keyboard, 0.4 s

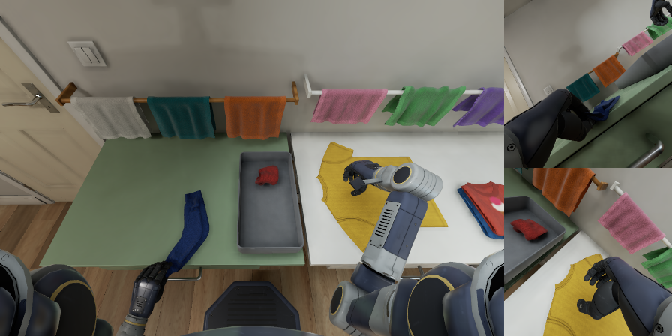R 324 586 340, 0 100 0, -9 0 100, 37, tips 15 21 124, 21 73 125, 4 73 125, -13 73 122, -28 76 109. L -275 747 117, 19 58 79, -14 82 -56, 0, tips 17 -47 121, 16 -60 126, 4 -54 124, -13 -51 122, -28 -54 109. Base. Head 0 55. Camera 1559, 0 82 57, 100 0 0

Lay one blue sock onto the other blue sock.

L> d3 r11 w3 k11 e3 j3
